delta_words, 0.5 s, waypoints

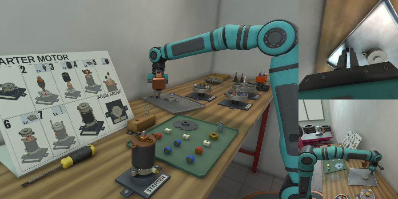R 53 316 1128, 0 100 0, 100 0 -2, 10. Camera 339, 1 29 96, 100 -3 0

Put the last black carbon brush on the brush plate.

R up 5 near 1 tipaway 0 close 3
